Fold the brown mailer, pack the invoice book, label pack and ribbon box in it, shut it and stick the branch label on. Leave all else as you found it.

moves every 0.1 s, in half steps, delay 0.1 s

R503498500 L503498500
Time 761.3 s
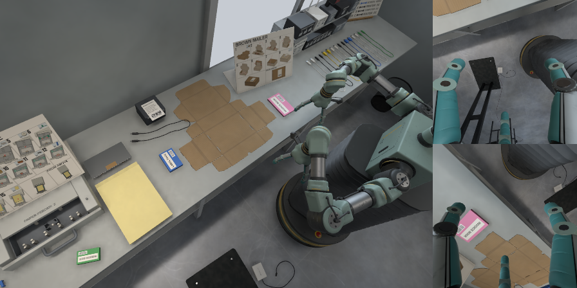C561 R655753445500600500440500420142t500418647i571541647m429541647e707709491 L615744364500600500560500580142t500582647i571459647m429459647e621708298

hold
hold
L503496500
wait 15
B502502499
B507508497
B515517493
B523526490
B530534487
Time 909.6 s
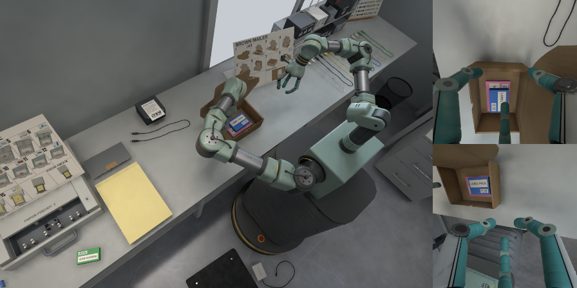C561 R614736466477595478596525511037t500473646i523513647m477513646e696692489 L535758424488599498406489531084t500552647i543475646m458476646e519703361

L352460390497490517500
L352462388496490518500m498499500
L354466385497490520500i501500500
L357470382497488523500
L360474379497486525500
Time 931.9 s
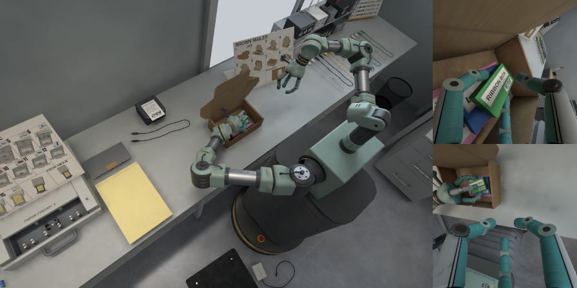C561 R614736466478595478596525511037t500473646i523513647m477513646e696691489 L569782447554546571527411537052t500531647i536480647m473485647e516732342

L501494499t500506500i505494499m497496499
Lt500509500i510491500m491494499
Li511491500m491494499
Li510492500m493497500
Li509492500m497499501
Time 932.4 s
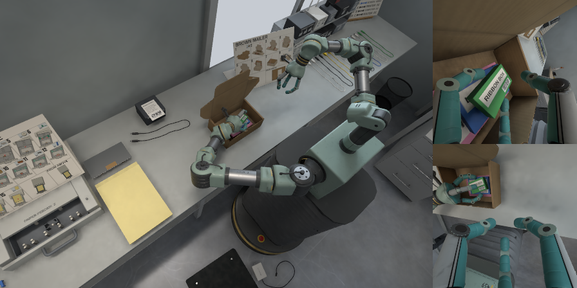C561 R614736466478595478596525511037t500473646i523513647m477513646e696691489 L569781447554546571527411536070t500541647i542476646m465479646e516731342

hold
Lm500501501
Li503495500
Li500498501
L504496499i498500501
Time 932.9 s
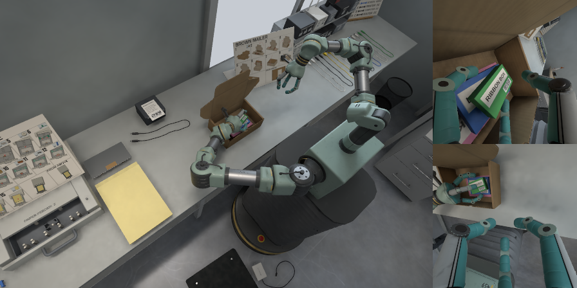C561 R614736466478595478596525511037t500473646i523513647m477513646e696691489 L569782447554546571527411537079t500542647i551469646m463479647e516731342

Li496501501
Li495502500
Li494503500
Li494504500
Li495504500
Li496504500
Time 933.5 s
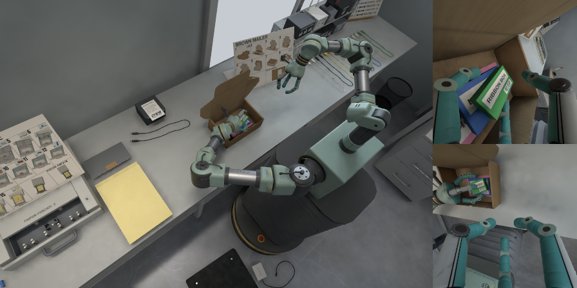C561 R614736466478595478596525511037t500473646i523513647m477513646e696691489 L569782447554546571527411537075t500541647i546472647m463479647e516731342

Li497503500
L503494497
L503484497
R497498497 L501466499
R483494488 L500424497i500500499e493442498
R465490484 L493388490499500501500t500495500i496503500m505503500
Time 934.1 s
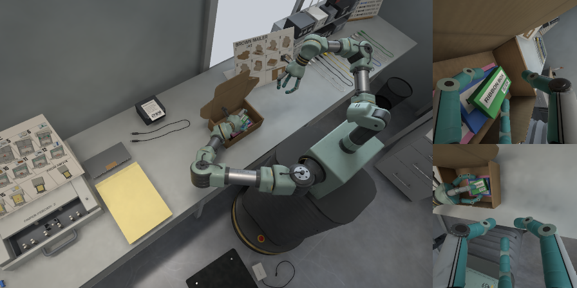C561 R614736466478595478596525511037t500473646i523513647m477513646e696691489 L569779447554546571527411537072t500541647i543475647m463479647e515730342

R452488497 L474370470490498504500t500488500i490506500m511506500
R445486512 L451374444479496507500t500488500i489506500m511506500
R444488529503500500500 L430388423469494511500t500493500i490506500m510505500
R444490537 L416402408462494512500t500495500i489506500
R446490542 L409410401459494512500t500498500i499501500m502501499
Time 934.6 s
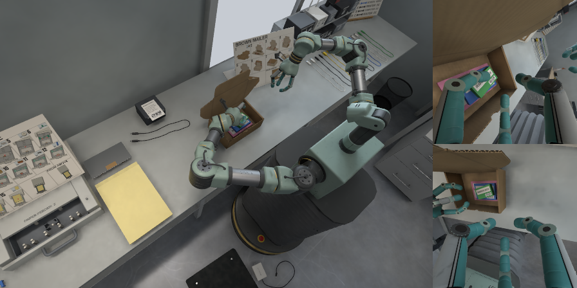C561 R605734468478595478596525511037t500473646i523513647m477513646e688689489 L561758439550554567530416546047t500530647i532482647m475485647e514712335

R447490543 L407416398457494514500t500489497i490506497m512507495
R447490543 L405416397456494512500t500499500i497502500m500501500
R447490543501500501500 L404416401457494514500t500496499i493504498m506504498e519436454
R447490543 L395416415455492514500t500504501i499500501m495497502
R447490546 L392418441452492516500t500503501
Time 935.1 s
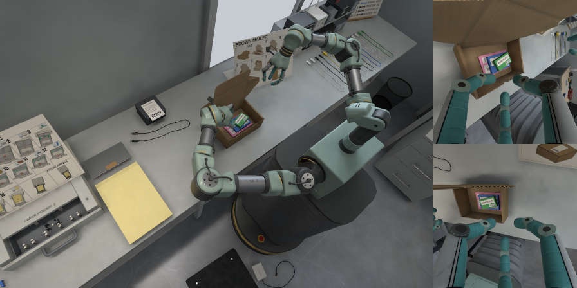C561 R594732476478595479596525512037t500473646i523513647m477513646e678688487 L543743420542574552533434567032t500524646i523487645m481489645e517699320

R447490546 L388430494450490518500
R448492545 L393442548450490518500
R451498542501500501500 L397458592453490518500
R454506536 L409470610459490518500
R467516524 L435494600470492515500
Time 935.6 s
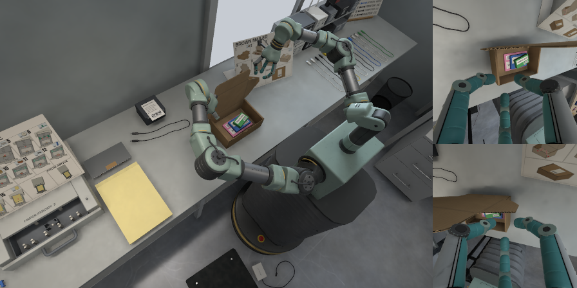C561 R584731484478595479596525512037t500473646i523513647m477513646e667687485 L521732422532591528534461586038t500527647i524486646m477487646e520684333

R480522508 L462516573480494511500
R493518498 L485522542
hold
R501502496 L500506506497500503500
hold
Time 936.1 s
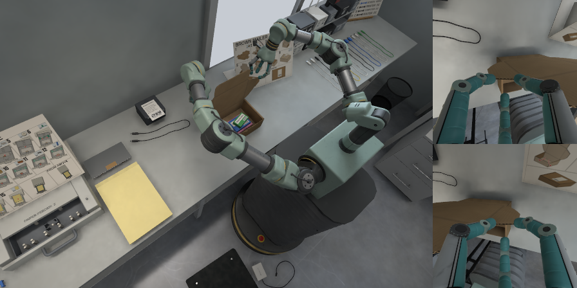C561 R580735486477595479596525512037t500473646i523513647m477513646e662689484 L514734433526595519533473591038t500527647i524486646m477487646e524680355

hold
hold
R493520496 L501520504500502500500
R485540493499498499500 L501540507499502499500t500497500i498502500m502501500e498520524
R482556490t500505499i493496498m506497498 L504558507t500495498i495503498m506503498
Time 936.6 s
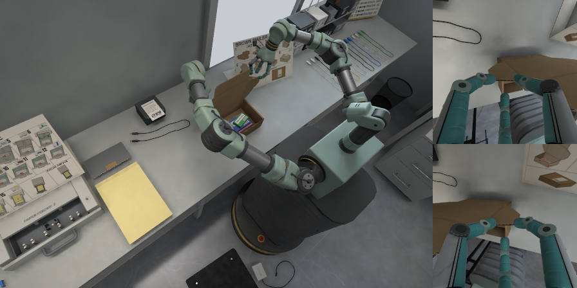C561 R580736486477595479596526512037t500473646i523513647m477513646e662689484 L514736434525595518533474591038t500527647i524486646m477487646e525681357

R486560491t500503500i497498500m503499500 L507560507499502499500t500497500i498501500m502501500
R494550491t500504500i496498500m504498500 L508550503t500497500i497502500m503502500
R500536492t500502499i497498499m503498499 L510536499t500497501i498501501m502501501
R504520493t500512495i485491493m515491493 L510518496t500496501m503502501
R506508492t500503500i498499500m502499500 L509508494t500496500i497502500m503502500
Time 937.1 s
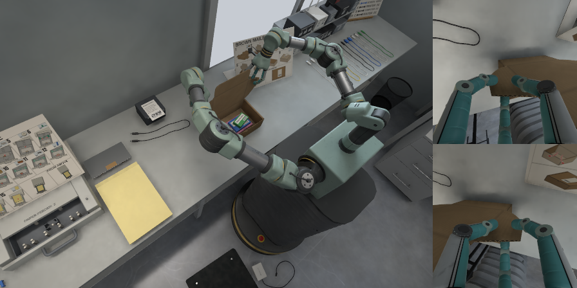C561 R577746485478595479596525513028t500477646i519511646m481511646e660695485 L515746435526595517534475591029t500522646i520489646m481489646e523685358

Rt500509497i489494495m511494495 Lt500497499i497502499m504502499
Rt500514493i482490488m518490488 Lt500491496i488507495m512507494
Rt500522488i474485481m526485481 Lt500498499i499500499m502501499
Rt500513493i483491488m517490488 L504498499t500494498i494503497m507504497
Rt500515490i479491484m524487481 Lt500488494i487508492m514508491
